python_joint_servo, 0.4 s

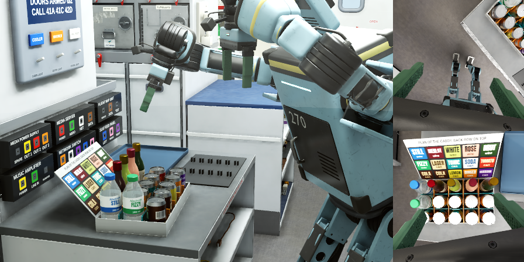R joints 120 32 -78 99 -102 104 82, 546 -164 326, 37 -12 -92, -31 -95 0, 110. L joints 135 35 -72 101 118 -115 76, 400 163 436, 0 0 -100, 0 -100 0, 110. Torso joints 455. Base. Camera 916 1370 639, -31 -92 -25, -95 32 0
right.servo_j([2.098, 0.560, -1.354, 1.730, -1.785, 1.809, 1.425])
right.gripper.move(0.110)
left.servo_j([2.351, 0.611, -1.257, 1.764, 2.058, -2.013, 1.323])
left.gripper.move(0.110)
torso.move(0.455)
base.move(0.000, 0.000, 0.000)

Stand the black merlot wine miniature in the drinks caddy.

right.servo_j([2.121, 0.568, -1.374, 1.738, -1.757, 1.812, 1.449])
left.servo_j([2.350, 0.612, -1.258, 1.764, 2.057, -2.012, 1.323])
